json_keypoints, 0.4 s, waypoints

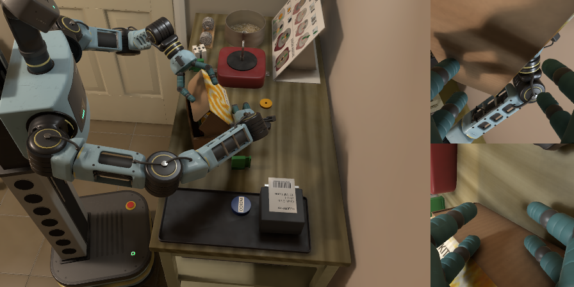R 608 -6 60, 3 74 -67, 7 -67 -74, 44, tips 18 -30 131, 19 30 131, -19 30 131, -19 -31 131. L 485 16 198, 49 -66 -57, 84 19 50, 74, tips 19 44 131, 19 -47 131, -19 -44 131, -19 44 131. Base. Camera 361 -872 1040, 11 62 -78, 98 -18 0
{"right": {"points": [604.9, -95.7, 139.5, 606.3, 15.2, 83.4, 610.5, -27.8, 35.6], "thumb": [18.4, -30.3, 131.2], "index": [18.6, 30.4, 131.1], "middle": [-18.6, 30.4, 131.1], "ring": [-18.6, -30.8, 131.5]}, "left": {"points": [425.8, 95.1, 266.3, 524.3, 25.0, 221.8, 445.2, 6.7, 174.6], "thumb": [18.5, 43.6, 131.2], "index": [18.6, -46.6, 130.7], "middle": [-18.6, -43.7, 131.1], "ring": [-18.6, 43.7, 130.7]}, "base": [0.0, 0.0, 0.000]}

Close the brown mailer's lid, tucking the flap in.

{"right": {"points": [604.6, -95.5, 139.4, 606.0, 15.5, 83.4, 610.4, -27.9, 35.2], "thumb": [18.4, -31.0, 130.7], "index": [18.6, 31.3, 130.7], "middle": [-18.6, 30.9, 130.8], "ring": [-18.6, -29.8, 130.4]}, "left": {"points": [460.3, 70.1, 282.5, 537.5, 11.3, 198.1, 448.9, 2.4, 173.8], "thumb": [18.5, 43.8, 131.2], "index": [18.6, -44.5, 131.6], "middle": [-18.6, -44.0, 131.1], "ring": [-18.6, 44.0, 130.7]}, "base": [-0.1, 0.0, 0.000]}
